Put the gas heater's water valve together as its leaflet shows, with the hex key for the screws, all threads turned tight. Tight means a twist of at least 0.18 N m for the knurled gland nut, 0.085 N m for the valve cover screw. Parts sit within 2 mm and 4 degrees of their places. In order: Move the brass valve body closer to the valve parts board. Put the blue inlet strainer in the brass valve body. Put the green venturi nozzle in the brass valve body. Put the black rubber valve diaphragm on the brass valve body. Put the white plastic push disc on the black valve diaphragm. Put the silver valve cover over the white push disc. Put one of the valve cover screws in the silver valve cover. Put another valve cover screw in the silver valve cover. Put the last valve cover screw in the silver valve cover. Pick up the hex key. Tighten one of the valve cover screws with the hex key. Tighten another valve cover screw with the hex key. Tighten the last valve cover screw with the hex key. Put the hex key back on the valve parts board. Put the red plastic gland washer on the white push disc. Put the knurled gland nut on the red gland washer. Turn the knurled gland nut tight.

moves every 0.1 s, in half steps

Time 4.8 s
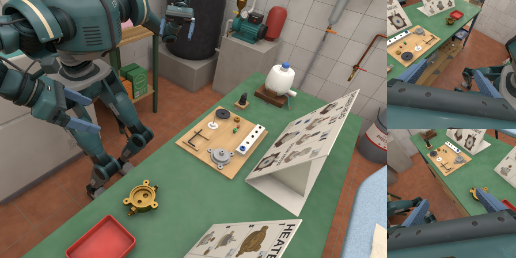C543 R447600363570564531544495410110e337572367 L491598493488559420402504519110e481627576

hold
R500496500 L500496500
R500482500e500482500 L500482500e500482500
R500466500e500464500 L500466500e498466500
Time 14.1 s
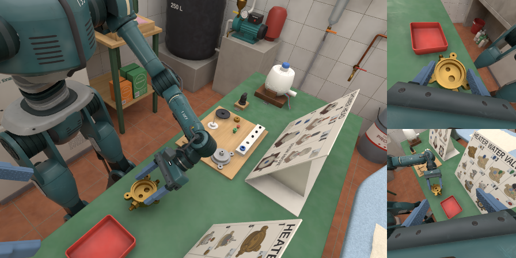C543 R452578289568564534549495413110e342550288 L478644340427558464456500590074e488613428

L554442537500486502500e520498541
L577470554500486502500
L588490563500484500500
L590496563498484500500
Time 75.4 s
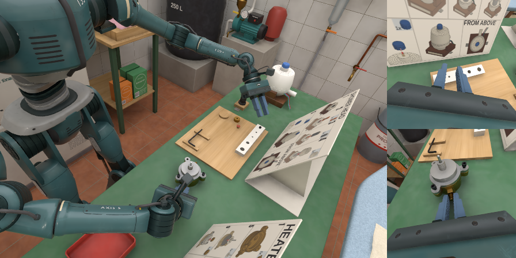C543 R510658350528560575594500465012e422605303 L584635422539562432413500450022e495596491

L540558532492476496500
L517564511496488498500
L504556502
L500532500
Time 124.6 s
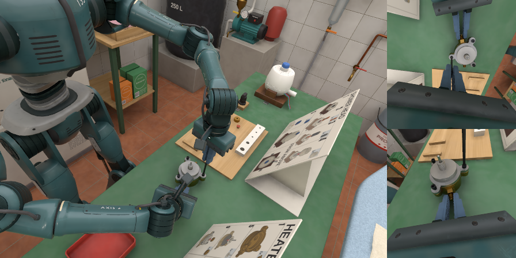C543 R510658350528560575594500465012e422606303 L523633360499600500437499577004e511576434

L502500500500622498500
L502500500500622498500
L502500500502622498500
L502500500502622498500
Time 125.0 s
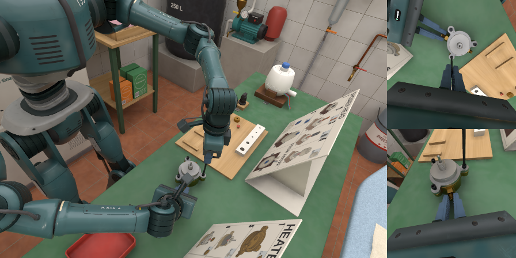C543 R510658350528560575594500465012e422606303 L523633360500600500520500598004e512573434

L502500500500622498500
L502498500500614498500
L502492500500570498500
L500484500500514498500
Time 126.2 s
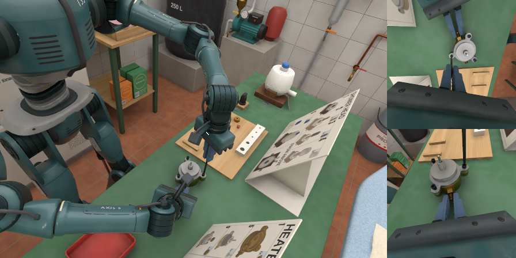C543 R510658350528560575594500465012e422606303 L523631360500600500434499575004e512574434

L498500500500378500500
L498502500498378500500
L500500500498380500500
L500500500500380502500
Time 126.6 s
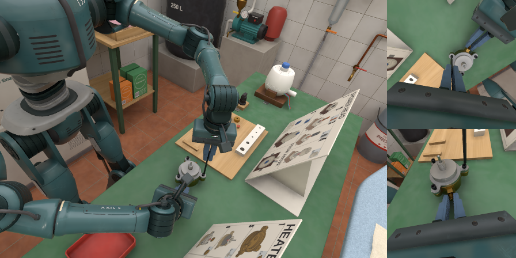C543 R510658350528560575594500465012e422606303 L523631360498600500400498497004e511576434

L498500500500378502500e496516498
L498500498500378500500
L500500498500378500500
L500500500500378500500
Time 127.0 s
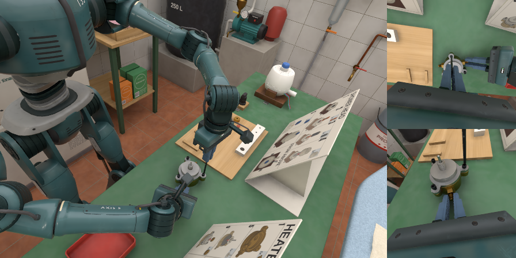C543 R510658350528560575594500465012e422606303 L523631360497600499440498420004e511579434

L500500500500378500500
L500500500500380500500
L500500498500380500500
L500500500500378500500e492522496
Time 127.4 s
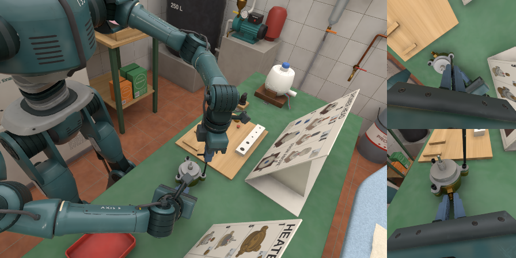C543 R510658350528560575594500465012e422606303 L523631359498600498523499403004e510582434

L500500500500378500500
L500502500500378500500
L500502498500378500500
L500504498500386500500
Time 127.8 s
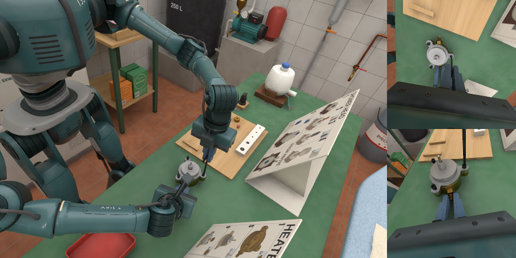C543 R510658350528560575594500465012e422605303 L523631359499600498590500456004e508586433

L500506500500428500500
L500508502
L500508500500496500500
L500508500
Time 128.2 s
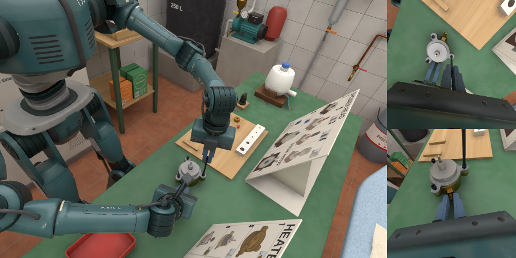C543 R510658350528560575594500465012e422605303 L523633359499600498597500476004e507588433

hold
L500502502500500500500
hold
hold
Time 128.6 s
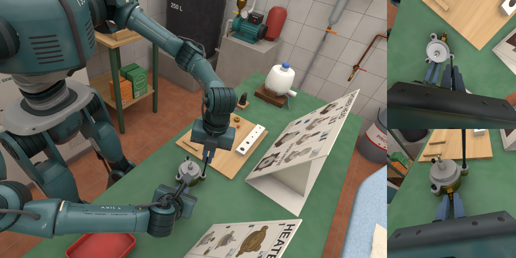C543 R510658350528560575594500465012e422605303 L523633359499600497597500477004e507588433

L500502500502548500500
L500502500502594500500
L500500502500614500500
L500500502500616500500
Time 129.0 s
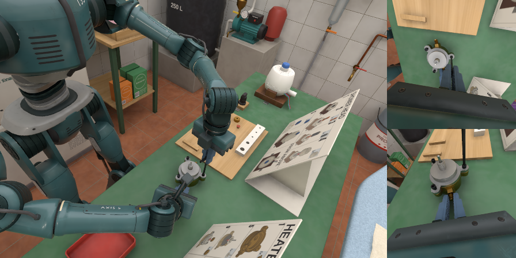C543 R510658350528560575594500465012e422605303 L523633360498600497564500423004e508586434

L500500502500618498500
L502500500502618498500
L502500500500616498500
L502500500500616498500
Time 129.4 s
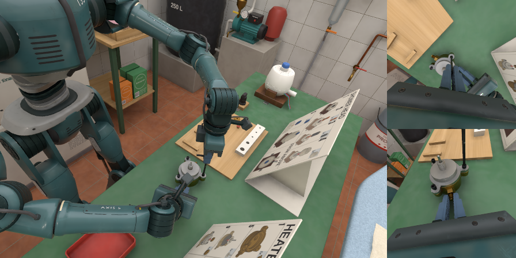C543 R510658350528560575594500465012e422605303 L523633360497600499484498401004e510582434

L502500500500618498500
L502500500500618498500
L502500500500616498500
L502500500500616498500
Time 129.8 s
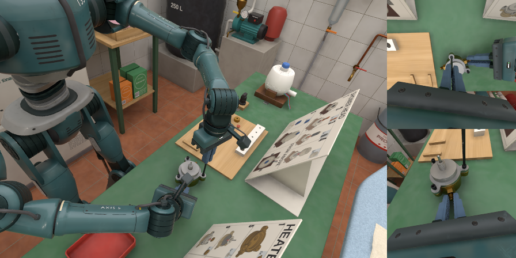C543 R510658350528560575594500465012e422605303 L523633360498600500415498447004e510579434

L502500500500616500500
L502500500500618500500
L502500500500618500500
L502500500500616500500
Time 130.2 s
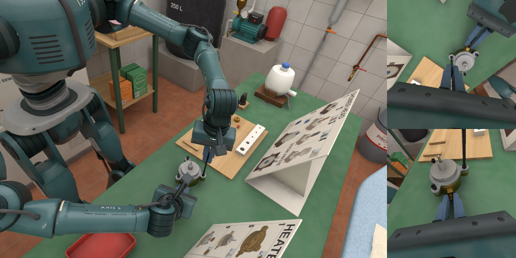C543 R510658350528560575594500465012e422605303 L523633360498600501404498529004e511576433

L502500500500616500500
L500500500500616498500
L500500500500616498500e502496502
L502500500500618500500
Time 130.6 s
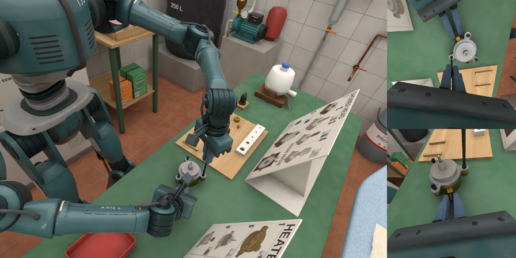C543 R510658350528560575594500465012e422605303 L523633360500600500459500591004e512574434

L502500500500618500500
L502498500500608498500
L500492500500566498500
L502484500502514498500
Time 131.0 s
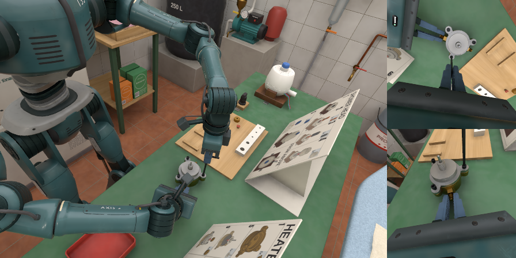C543 R510658350528560575594500465012e422606303 L523633360500600499518501598004e512573434

L502486500500458500500
L500496500500418500500
L500502502500400500500
L500500500500398500500
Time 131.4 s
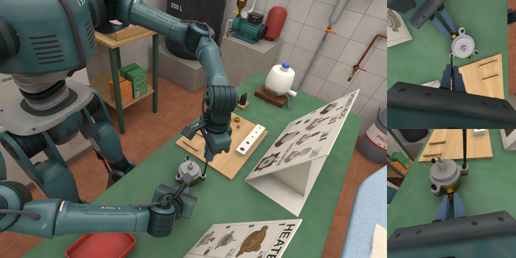C543 R510658350528560575594500465012e422606303 L523631360500600500461500592004e512573434

L500502500498398500500
L498504500498406500500
L498506500500440500500
L500508500
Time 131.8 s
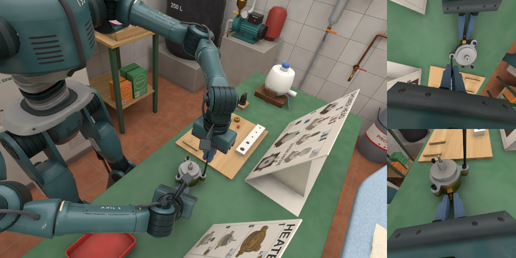C543 R510658350528560575594500465012e422606303 L523632360500600501419499559004e512574434

L500508500500496500500
L500506500
L500508500
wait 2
L498502500
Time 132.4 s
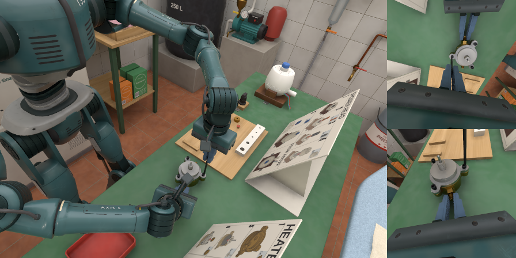C543 R510658350528560575594500465012e422606303 L523633360500600501419499558004e512575434

L496498500
L498500500502500500500
L500504500
L500506500
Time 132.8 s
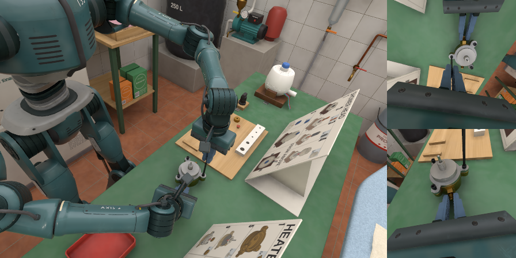C543 R510658350528560575594500465012e422606303 L523633360500600501419499558004e511575433

L500506502
hold
hold
L500502500500538500500
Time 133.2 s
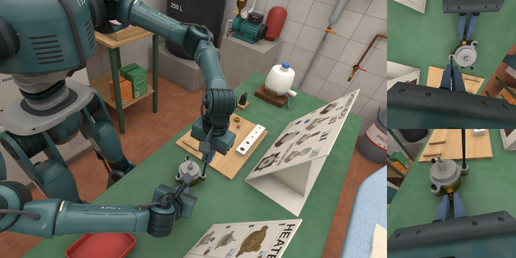C543 R510658350528560575594500465012e422606303 L523633360500600501420499560004e511575434

L502502500500572500500
L502502500502580500500
L500502500502572500500
L500502500500568500500
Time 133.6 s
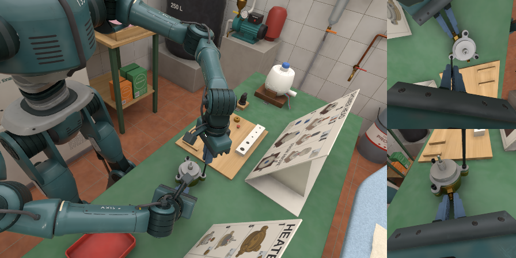C543 R510658350528560575594500465012e422606303 L523633360500600500464500593004e512574434

L500502500500568500500
L500502500500568500500
L500502500502564500500
L500502500502540500500
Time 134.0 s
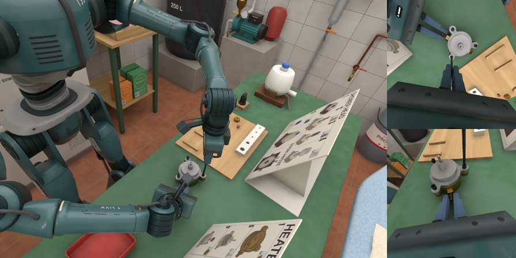C543 R510658350528560575594500465012e422606303 L523633360501600500508500600005e512573434

L500502500502516500500
hold
hold
L500502500500516500500
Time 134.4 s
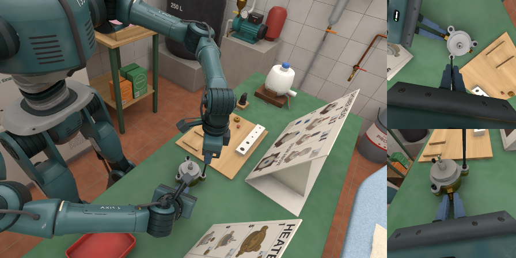C543 R510658350528560575594500465012e422606303 L523633360501600499512501599005e512572434

L500502500500526500500
L500502500502520500500
L500502502502510502500
hold
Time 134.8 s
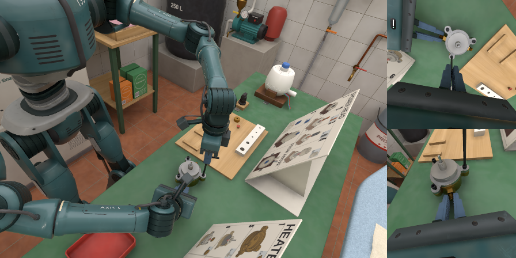C543 R510658350528560575594500465012e422606303 L523633360500600499523501597005e512572434

hold
L500502502502474500500
L500500502502450500500
L500498500502462500500
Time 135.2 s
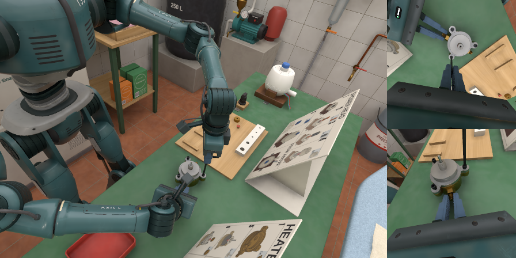C543 R510658350528560575594500465012e422606303 L523633360500600500502500600005e512573434

L500492500500484500500
L500482500
L500472500500492500500
L500466500500454500500
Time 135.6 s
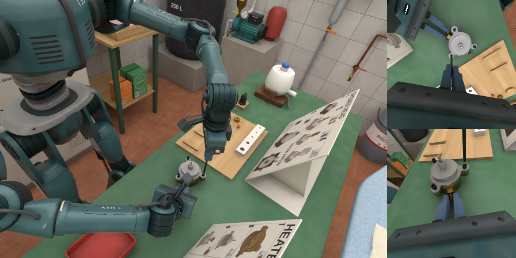C543 R510658350528560575594500465012e422606303 L523629360500600500493500600004e512571434

L498462500500412500500e500496500
L494460500498390500500
L486464499498386502500
L476470497498384502500
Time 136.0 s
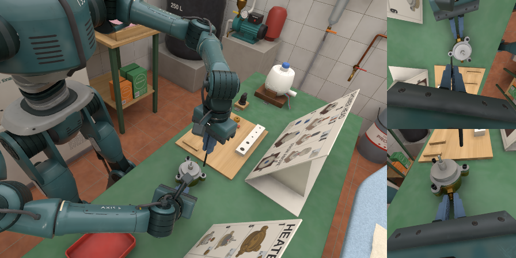C543 R510658350528560575594500465012e422605303 L521621360499600500424500565004e513570434

L466480494498384500500
L460490494500386500500
L458496492500386502500
L458502492500384502500
